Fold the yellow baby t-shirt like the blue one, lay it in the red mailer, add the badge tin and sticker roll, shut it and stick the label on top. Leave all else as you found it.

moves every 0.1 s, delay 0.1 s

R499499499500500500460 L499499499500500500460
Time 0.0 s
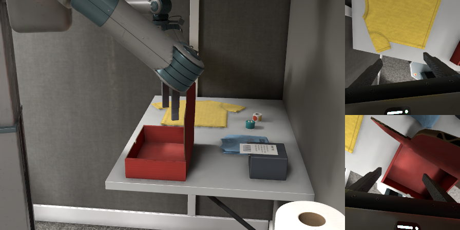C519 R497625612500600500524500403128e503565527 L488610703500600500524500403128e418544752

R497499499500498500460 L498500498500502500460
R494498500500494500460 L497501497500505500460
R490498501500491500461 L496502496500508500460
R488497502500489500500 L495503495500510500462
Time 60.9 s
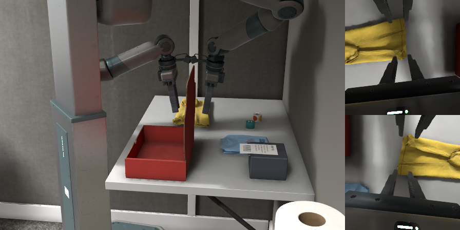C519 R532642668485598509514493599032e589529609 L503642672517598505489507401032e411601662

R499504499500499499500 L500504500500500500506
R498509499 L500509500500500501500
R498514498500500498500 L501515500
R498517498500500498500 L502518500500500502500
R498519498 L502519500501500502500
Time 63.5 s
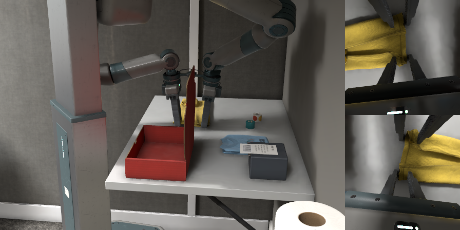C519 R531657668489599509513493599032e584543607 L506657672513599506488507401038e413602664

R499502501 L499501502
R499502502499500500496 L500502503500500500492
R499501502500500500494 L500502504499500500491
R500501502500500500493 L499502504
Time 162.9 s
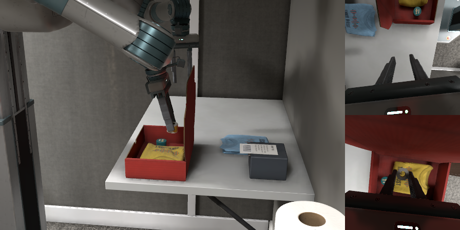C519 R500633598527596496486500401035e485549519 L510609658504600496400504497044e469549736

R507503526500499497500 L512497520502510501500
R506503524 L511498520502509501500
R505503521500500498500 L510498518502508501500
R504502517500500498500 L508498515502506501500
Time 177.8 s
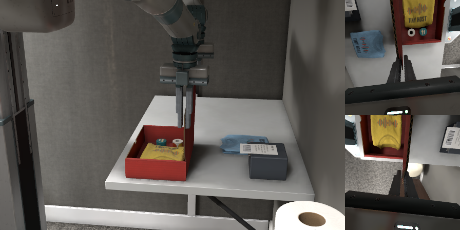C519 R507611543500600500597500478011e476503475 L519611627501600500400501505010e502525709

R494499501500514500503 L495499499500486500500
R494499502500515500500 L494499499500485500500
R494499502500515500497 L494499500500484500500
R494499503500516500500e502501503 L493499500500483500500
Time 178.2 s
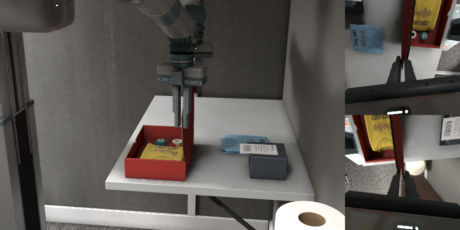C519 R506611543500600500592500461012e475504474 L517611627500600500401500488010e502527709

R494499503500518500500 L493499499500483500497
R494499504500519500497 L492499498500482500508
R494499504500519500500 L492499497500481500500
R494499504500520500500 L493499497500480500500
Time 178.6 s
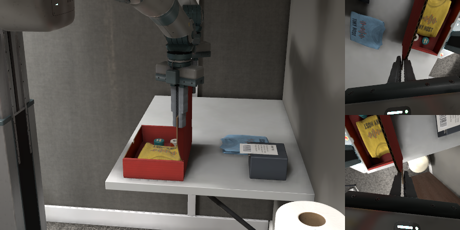C519 R504611544500600500582500442007e475505474 L515611627500600500406500467009e501528709

R494499506500521500500 L493499496500479500500
R494499507500522500500 L493499495500479500500
R494499507500522500500 L492499494500478500500
R495499508500522500503 L493499494499478500500e501505495
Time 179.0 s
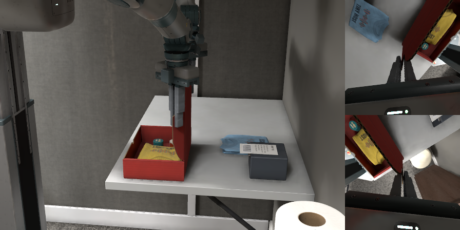C519 R502611546500600499565500424006e475507474 L513611626500600501417501445009e500531709

R495499508501522500500 L493499493499478500500
R495499508500522500500e503505504 L494499493499478500500
R495499508500522500497e503504504 L494499493500477500500
R496499509500522500500e504503505 L494499493500478500500
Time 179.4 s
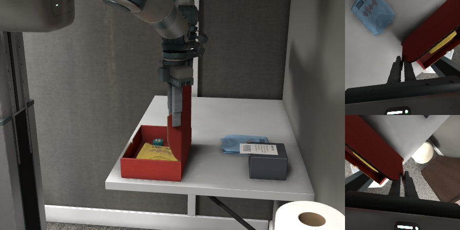C519 R501611548500600499539499408008e475509475 L511611624500600500437501422009e500533707

R497499509501522500500 L494499493500478500500
R498499508501522500504 L495499493500478500500
R498499509500521500500 L496499493500479500500
R498499509500520500500 L496499493500479500500
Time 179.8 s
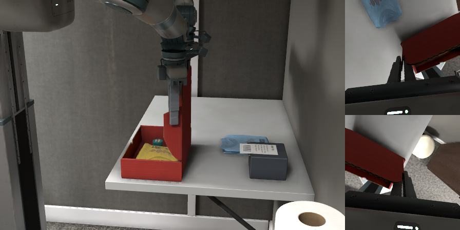C519 R500611550499600500513500401009e476511476 L510611622500600501460501408009e500536705

R499499509500520499500 L497499493500480500500
R499499508500519499500 L498499493499480500500
R499499507500519500500 L498499493499481499500
R500499507501518500500 L498499493500482499500
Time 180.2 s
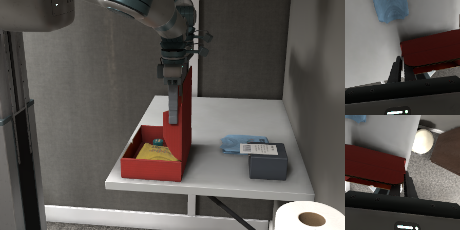C519 R500611553500600499489499401009e476513477 L509611620500600500484500401009e500538704

R500500507501517500500e503504505 L498499493500484500500
R500500507500516500500 L499499494500484500500
R500499506500515500500 L499499495500485500500
R501499506500513500500 L500499495500486500500
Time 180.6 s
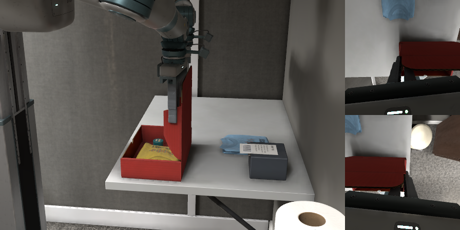C519 R500611555499600500471500404009e477514478 L509611618500600501501501400009e500540702

R501499505500512499500 L500499495500487500500
R501499505500511499500 L500499495500489500500
R501499505500510500500 L499499495500491500500e502501496
R500499504500507500500 L499499496499494500500e502499497
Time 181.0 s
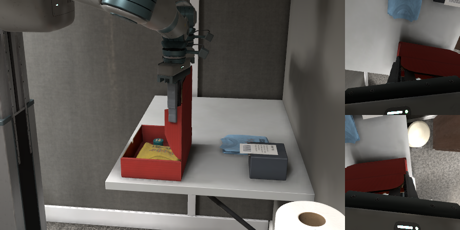C519 R501611556500600500457500410010e477515479 L509611617500600501517501401009e500542700

hold
hold
hold
R498499502500496500540 L497499500500504499540
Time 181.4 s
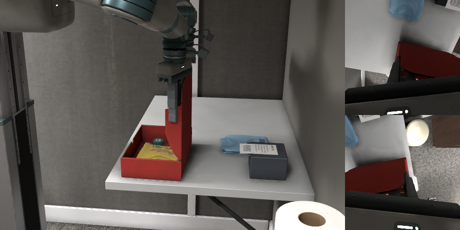C519 R501611556500600500452499412010e478516479 L509611616500600500521500402009e500542700

R496499501500493500540 L495499500500507499540
R494500500500490500540 L494500502500510499533
R493500499500488500512 L493500503500512500500
R492499498501487500500 L493499504500513500500
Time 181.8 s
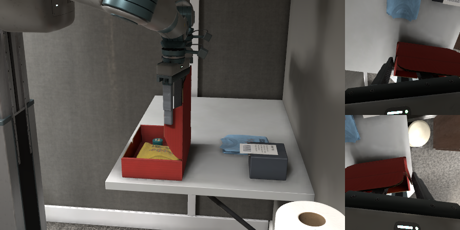C519 R500611556500600500460500408060e478516479 L508611616501600500513500401060e500541701

R492499498501487499500 L492499504500513500500
R493499498500489499500 L493499504500512500500
R494499499500491500500e501496501 L494499503500510500500
R496499500500494500500 L496499502
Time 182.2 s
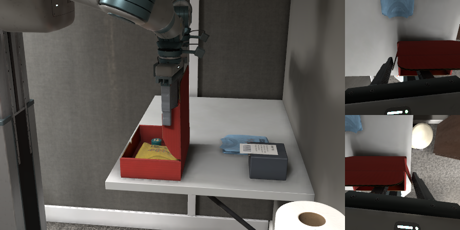C519 R497611556500600500474500403060e477516478 L506611617501600500498500400060e500541702

hold
hold
hold
hold
R499500500499500498520 L499500501500500497520
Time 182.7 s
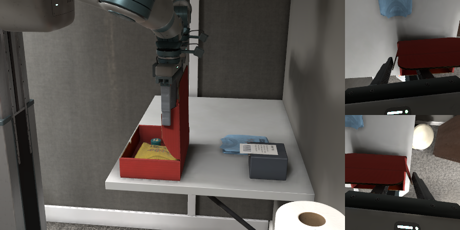C519 R497611556500600500478500402060e477514478 L505611618501600500494500400060e500540702

R499502500499500495500 L499502501499500495500
R499503499498500492500 L499503502499501492500
R499503499498500490500 L500503501499501490500
R499503500497500488500 L500503501499500488500
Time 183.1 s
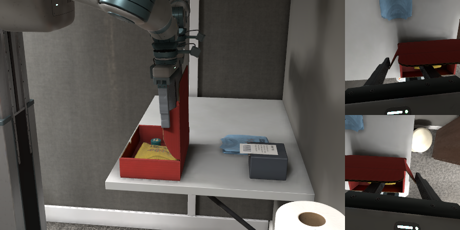C519 R497612555506600499478500402080e477515478 L505612618507600499494500400080e499541703

R499504499497500487500 L500504501499500487500
R499504499497499487500 L500504502499500487500
R500504499497499486500 L500504502500501486500
R500504500497500486500e501514506 L500504502500500485500
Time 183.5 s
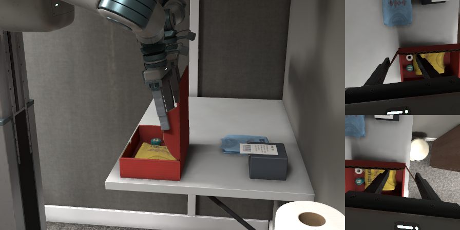C519 R497614555522598495479500402080e476519479 L506614619522597498494500400080e497544704

R499504500496500485500e502516507 L499504501499500485500
R499503500497500486500e502515509 L499503502499500486500
R499503500497500486500 L499503502499501487500
R500503500497500487500 L500502502499501487500
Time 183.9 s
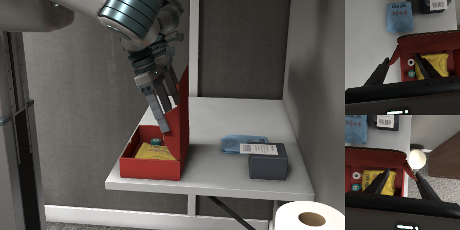C519 R497615555538592492479500402080e477524481 L506615619539592497493500400080e495548704

R499502499497500489500 L500502502499500488500e496508499
R499502499497500490500 L500502501499500490500
R499501499498500492500 L500501501500500492500
L499501500500500495500
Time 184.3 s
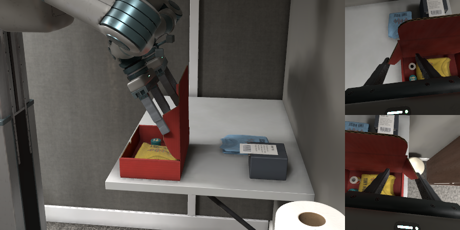C519 R497616555550586489479500402080e476530483 L506616620551586496493500400080e493551704

R499499501500500497500 L499500500500500497500
hold
hold
hold
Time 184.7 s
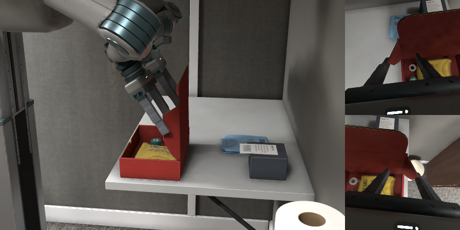C519 R497616555553584488479500402080e476533484 L506617620554584496493500400080e492553704

hold
Le492509504
Le483519506
Le477527507
R499499500 Le475528506
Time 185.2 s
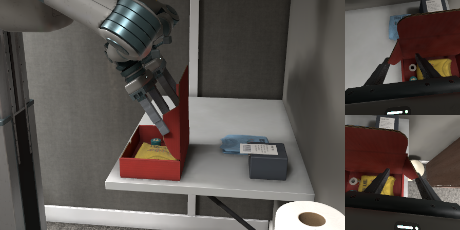C519 R497617555553584488479500402080e476533484 L506617620554584496493500400080e490556704

Le474528505
Le473528503
Le473528501
Le474527500
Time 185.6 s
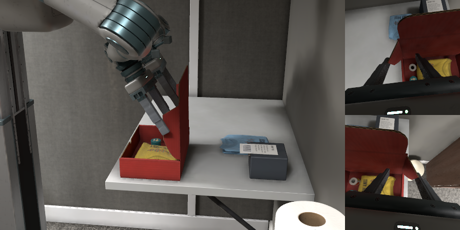C519 R497616555553584488479500402080e476532484 L506617620554584496493500400080e481566706

hold
hold
Le496503500
hold
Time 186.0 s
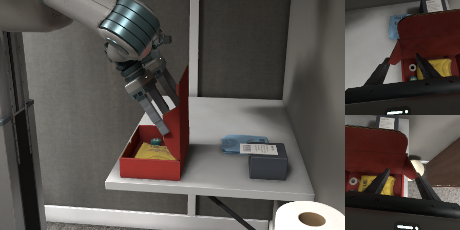C519 R497616555553584488479500402080e476532484 L506617620554584496493500400080e474572706

hold
hold
hold
Re490513494
Re481525489
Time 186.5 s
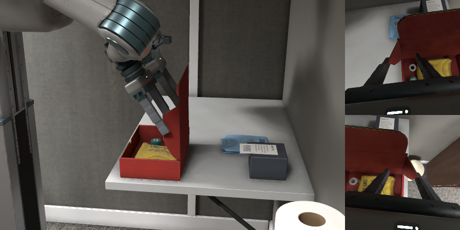C519 R497616555553584488479500402080e475533484 L506617620554584496493500400080e473573706

Re474533487
Re473533488
Re472534491
Re472534493
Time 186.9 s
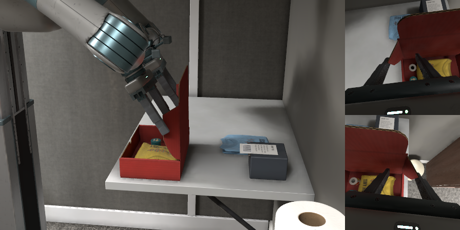C519 R497616555553584488479500402080e466545480 L506617620554584496493500400080e473573706

Re472533495
Re472532497
Re471532499
Re471532501
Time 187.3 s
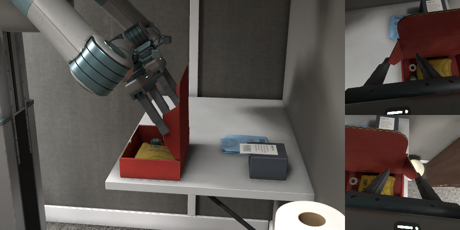C519 R497616555553584488479500402080e456557478 L506617620554584496493500400080e473573706

Re471532503
Re471531505
Re471530507
Re477523507
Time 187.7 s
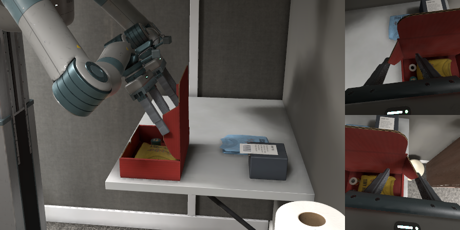C519 R497616555553584488479500402080e449565479 L506617620554584496493500400080e473573706

hold
hold
hold
R499500500500499500496 L499499500500500500496
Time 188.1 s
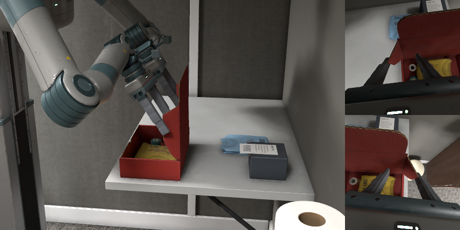C519 R497616555553584488478500402080e443571481 L506617620554584496493500400080e473573706

hold
L499499500500500500496
R499499501500500500496
L499499500500500500496
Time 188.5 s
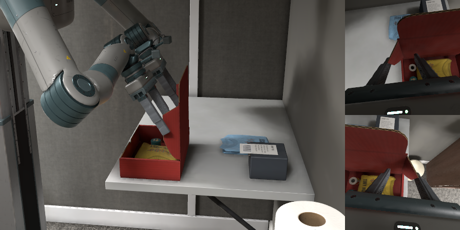C519 R497617555553584489479500402076e443571480 L506617620554584496493500400072e473573706

R499499501500500500496
L499499500500500500496
R499499500500500500496
L499499500500500500496
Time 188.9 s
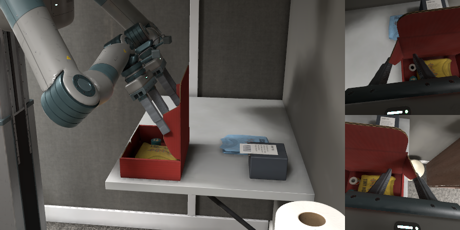C519 R497617555553584489479500402068e443571481 L506617620554584496493500400064e474573706

R499499500500500500496
L499499500500500500496
R499499500499500500496
L499499500500500499496
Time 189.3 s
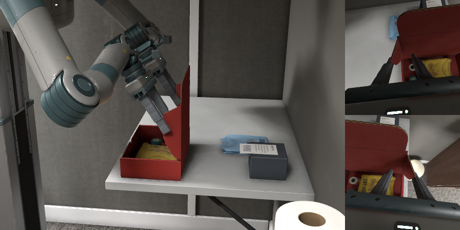C519 R497617555553584489479500402060e443571480 L506617620554584496493500400057e474573706

R499499501500500499496
L499499500500500500497
hold
hold
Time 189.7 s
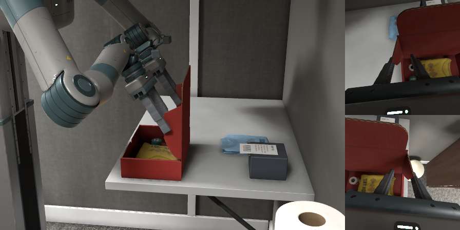C519 R497616555553584489479500402052e443571481 L506616620554584496493500400050e473573706

hold
R499499500500500500496 L499499501500500500496
hold
R499499500500500500496 L499500500500500500496
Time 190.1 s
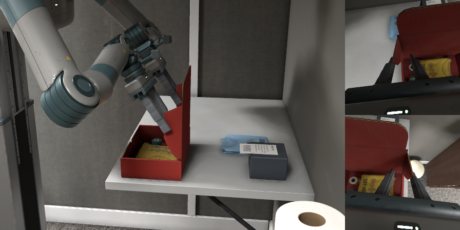C519 R497616555553584489479500402048e443571481 L506616620554584496493500400046e474573706

hold
R499499500500500500496 L499500500500500500496
L499499500
R499499500500500500496 L499499500500500500496
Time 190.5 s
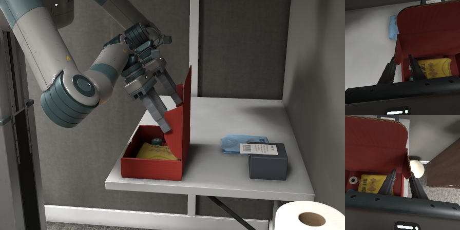C519 R497616555553584489479500402040e443571480 L506617620554584496493500400038e473573706

hold
R499499501500500500496 L499499500500500499496
hold
R499500501500500500497
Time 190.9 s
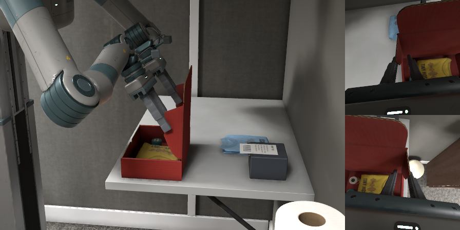C519 R497616555553584489479500402033e443571480 L506616620554584496493500400030e473573706

hold
R499500500500500500496 L499499500500500500496
hold
R499499500500500500496 L499499500500500500496
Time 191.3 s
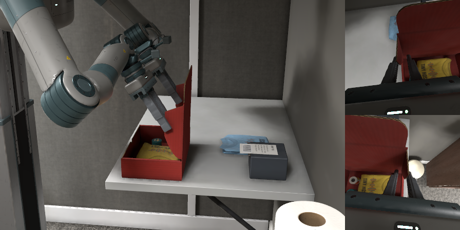C519 R497617555553584489479500402026e443571481 L506617620555584496493500400027e473573706

hold
R499499500500500500496 L499499500500500500496
hold
R499499500500500500496 L499499500500500500496
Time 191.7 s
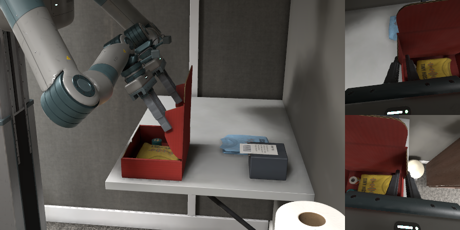C519 R497617555553584489479500402018e443571481 L506616620554584496493500400019e473573706

hold
R499499501500500500496 L499499500500500500496
hold
R499499501500500500497 L499499500500500500497
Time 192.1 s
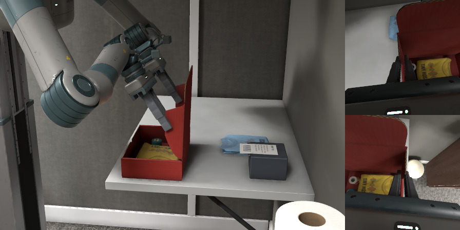C519 R497617555553584489479500402011e443571481 L506616620554584496493500400011e473573706

hold
R499499500500500500497 L499500500500500500497
hold
hold
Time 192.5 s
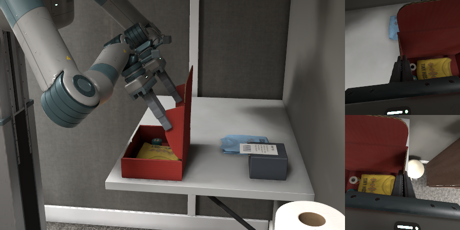C519 R497616555553584489479500402002e443571481 L506616620554584496493500400002e473573706

hold
hold
R499499500500500500506
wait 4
R498500500499501498500 L498500500500500498500
R497500501499501496500 L497501501499500496500
R496501501499501494500 L496501501499500494500
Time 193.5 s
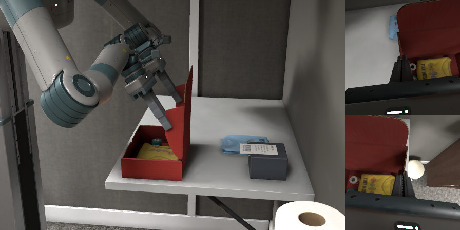C519 R497617555553584489479500402002e442571480 L506616620555584496493500400002e473573706

R495502501499500493500 L495502501499500493500
R495502500499500492500 L495502501499500492500
R495503500499500492500 L495503501499500492500
R495503501498500491500 L495503501499500491500
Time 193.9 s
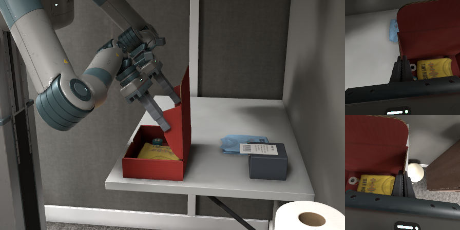C519 R496617555560579488479501402002e439573481 L505617620561579495492500400002e470575707

R495504501498500490500 L495504501499499491500
R494504501498500490500 L495504501498499490500
R494505501498500489500 L495505501498500489500e489507503
R494505501498501488500 L494505500498500489500e489506503
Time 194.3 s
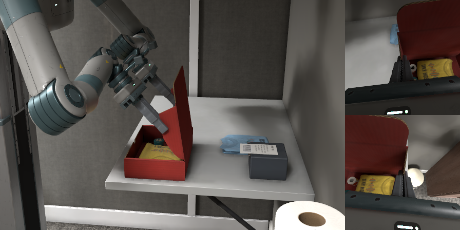C519 R494619555569572487480501402002e435576481 L503619620570571494493499400002e466578708

R494505501498501488500 L494505500498500488500
R494506501498500488500 L494506501498500488500
R494507501498500488500e489507502 L494507501498500488500
R494507501498500488500 L495507501498500488500
